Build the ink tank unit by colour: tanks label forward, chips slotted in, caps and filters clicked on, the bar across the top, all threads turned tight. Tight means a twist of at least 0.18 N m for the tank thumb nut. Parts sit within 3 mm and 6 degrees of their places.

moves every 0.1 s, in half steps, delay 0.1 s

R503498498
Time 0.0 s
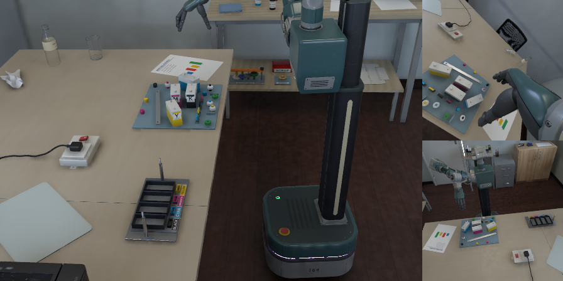C534 R475673704500600500400500499096t515488623i521606624m504606625r487607622l472604602e567620753

R503494498
R501480497e501484502
R501462497e501466502
R502452496e499458503
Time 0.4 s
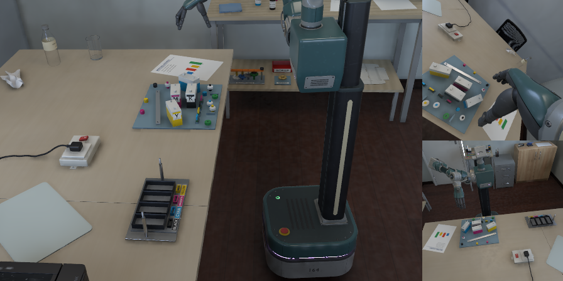C534 R475670704500600500400500499096t515488623i521606624m504606625r487607622l472604602e567619753

R503458498e500460504
R502470499e500470504
hold
hold
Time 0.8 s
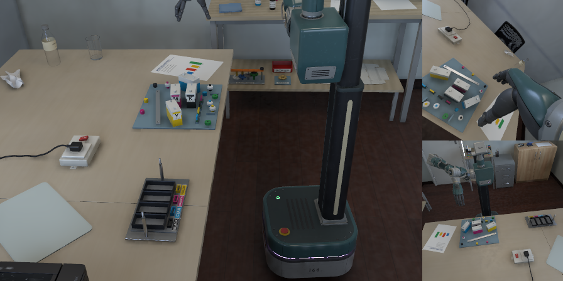C534 R475662704500600500400500499096t515488623i521606624m504606625r487607622l472604602e567610753

hold
hold
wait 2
Ri501500500r500487501l500497502
Ri502500500m501500500r500460494l502476507
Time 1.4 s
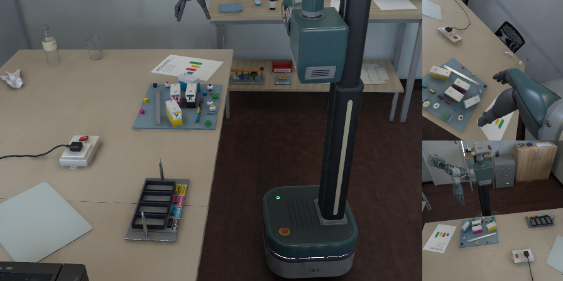C534 R475662704500600500400500499096t515488623i521606624m504606625r487607622l472604602e567610753

Ri502500500m502500500r502439468l506444494
Rm502500500r503450451l507440465
Rr502477458l504463454
Rl501492468
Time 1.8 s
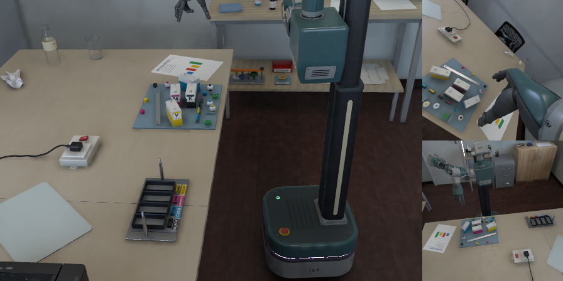C534 R475662704500600500400500499096t515488623i523606624m506606625r490541582l478540584e567610753

Rr500500494l500501486
Rr500500498
R493500508500508500500r500500498l500501497
R480500525500518500500r500500498l501500498
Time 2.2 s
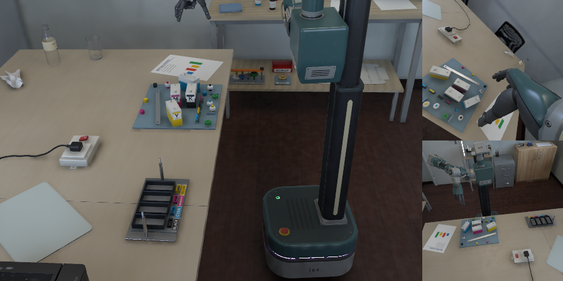C534 R475662704500600500400500499096t515488623i523606624m506606625r490540571l478539561e567610753

R460500551500534500500r500500498
R442498572501550502500r500500498
R430504586501560502500r500500498e456484475
R427512590501562502500e439504486
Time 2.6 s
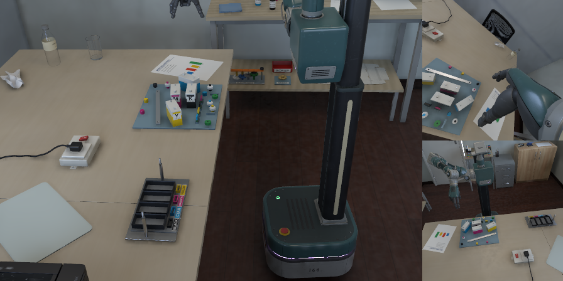C534 R465662716500600500404500528096t515488623i523606624m506606625r490540568l479539559e561606748

R433540584502558499500r500500498e430524498
R444568571503550501500e431526496
R457592554501538502500e439532498
R470602536501526502500e446544510
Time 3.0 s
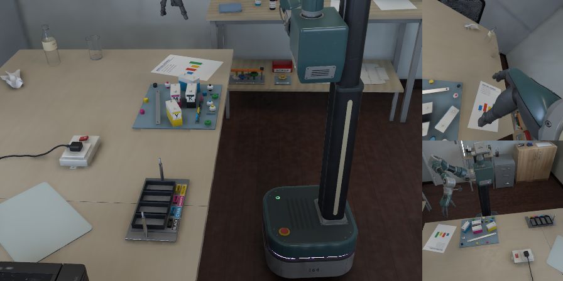C534 R453671732500600501420500560096t515488623i523606624m506606625r490540566l479539559e550609747

R483604523501518502500e454546512
R490598515501512502500
R495592507500508500500
R496592505500506500500
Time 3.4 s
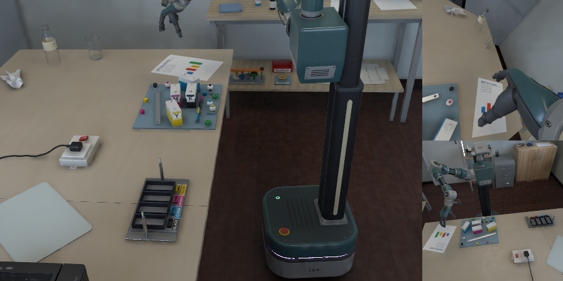C534 R447694739500600501430499572096t515488623i523606624m506606625r490540566l479539559e538618748

R498592504
R501590502
R502574499500502500500
R503554498
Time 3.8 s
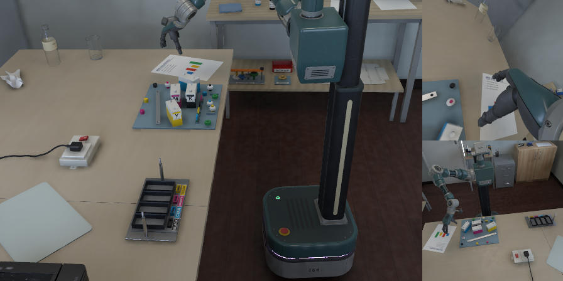C534 R447714740500600501432499573096t515488623i523606624m506606625r490540566l479539559e531625747

R502528499
hold
R502498499
hold
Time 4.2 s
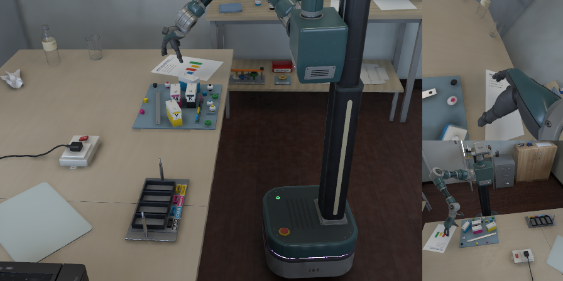C534 R446719740500600501432499573096t515488623i523606624m506606625r490540566l479539559e529626747

hold
hold
hold
R504496495
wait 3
B500501500
B501505498
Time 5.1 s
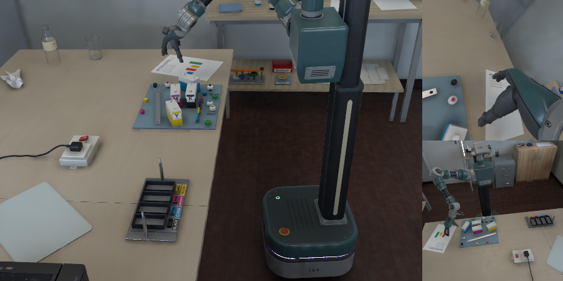C534 R447719739500600501432499574096t515488623i523606624m506606625r490540566l479539559e529626747

B502513494
B503522490
R501498495 B503531487
B504538484
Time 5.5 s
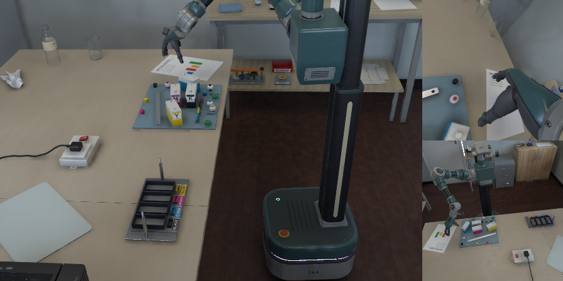C534 R447719737500600501433499575096t515488623i523606624m506606625r490540566l479539559e530626743

B506545480
B507551477
B508556475
B509561473
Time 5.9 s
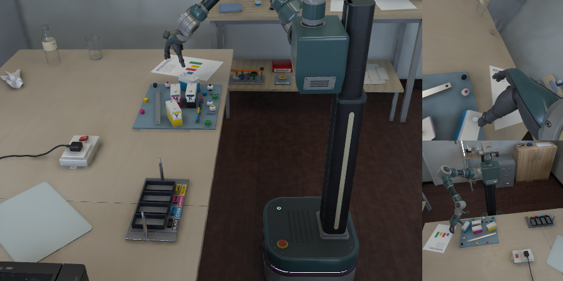C534 R451719725500600501438499579096t515488623i523606624m506606625r490540566l479539559e534626723

B510565471
B510569469
B510571469
B510572468
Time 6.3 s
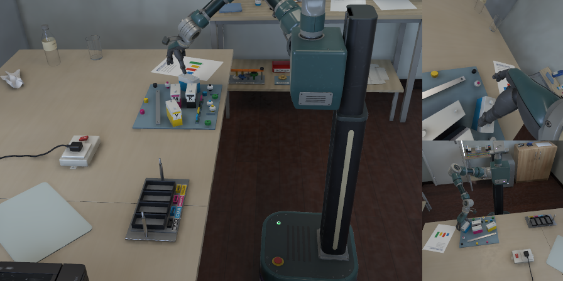C534 R454719711500600501444499583096t515488623i523606624m506606625r490540566l479539559e536626706

B510572468
B510572468
B510570469
B509568470
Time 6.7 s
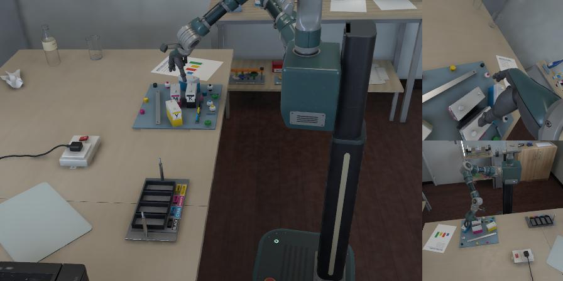C534 R456719694500600501452499588096t515488623i523606624m506606625r490540566l479539559e538626681

B509564472
B508560473
B508554476
B507548478
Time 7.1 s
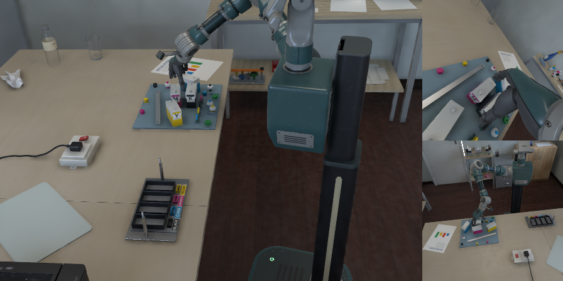C534 R456719676500600501461499592096t515488623i523606624m506606625r490540566l479539559e537626653

B506541482
B504534485
B503527488
B502519491
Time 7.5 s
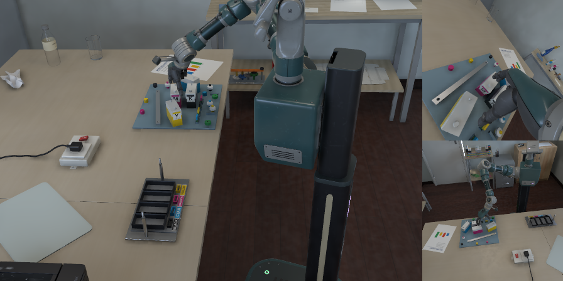C534 R456719667501600501465499594096t515488623i523606624m506606625r490540566l479539559e535626643

B501510495
hold
hold
hold
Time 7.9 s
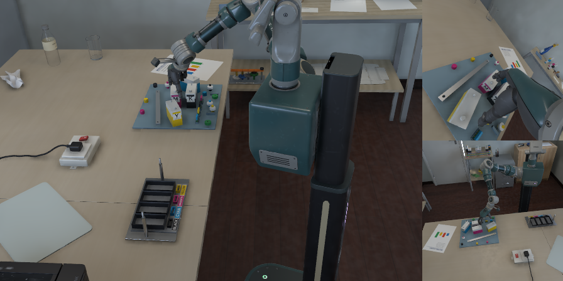C534 R456719664500600501467499594096t515488623i523606624m506606625r490540566l479539559e535626639

hold
hold
R495498480
R491500464
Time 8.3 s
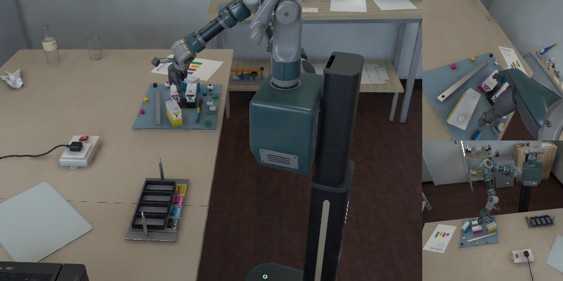C534 R456719664501600501467499594096t515488623i523606624m506606625r490540566l479539559e535626638

R486510451
R484522447e470514496
R490528462e481528506
R497526483e490528510
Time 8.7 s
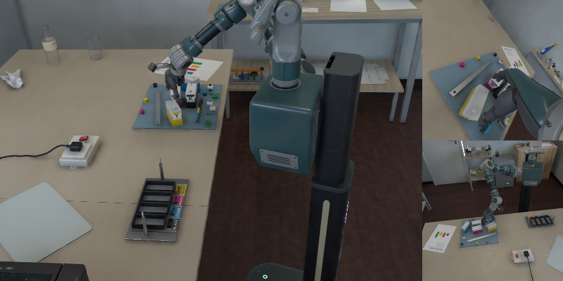C534 R453722655500600501467499594096t515488623i523606624m506606625r490540566l479539559e530626637

R501516495e495516507
Re497508502
hold
hold
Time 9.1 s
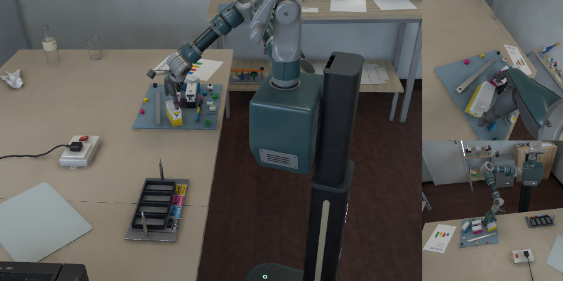C534 R452726653500600501467499594096t515488623i523606624m506606625r490540566l479539559e529630638

hold
R502498499
R503498501
hold
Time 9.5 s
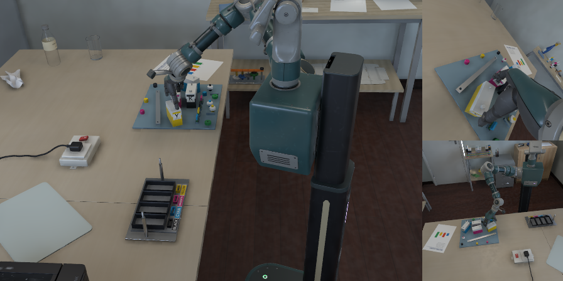C534 R452725654500600501467499594096t515488623i523606624m506606625r490540566l479539559e529630638

hold
hold
R499510498
R498520497
R498528497
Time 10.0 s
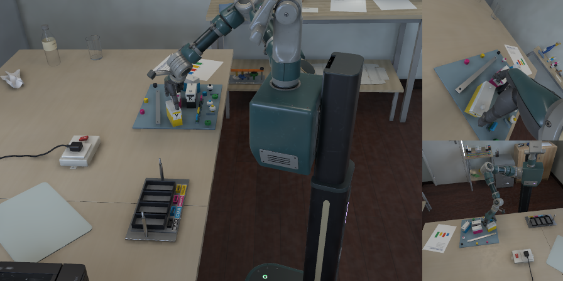C534 R452728654501600501467499594096t515488623i523606624m506606625r490540566l479539559e528631638

R501526497t500503501i500494501m500497500
R502522496t500505501i500492501m500495500
R501512497i500493501m500495500
R501504497t500505501i501495500m500495500
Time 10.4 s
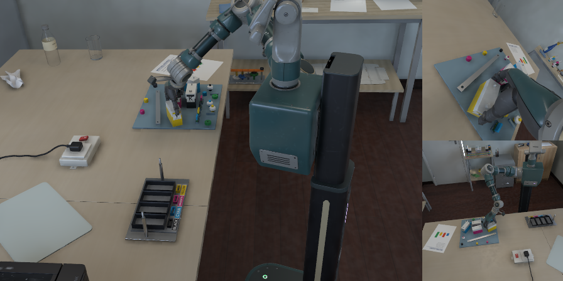C534 R452732654500600501467499594093t515492624i523598625m506602625r490540566l479539559e526633638

Rt500501500i501495500m500495500
Ri500501500m500495500
Rm500495500
Rm500495500
Rt500508501i500496500m500497500
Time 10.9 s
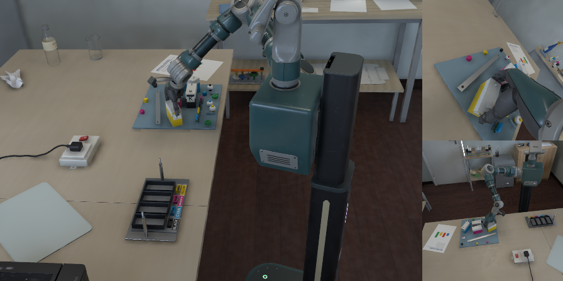C534 R452733654500600501467499594090t515492624i524598625m506596625r490540566l479539559e526633638

Rt500520503i500490501m500493500r500501498l500501498
R501494497t500531502i499485501m500487499r500500497l500500497
R501474497t501532501i499485501m500485499r500500497l501500497
R502446496i499484501m500484499r500500497l501501498
R505408488503496501500r500500497l501501498
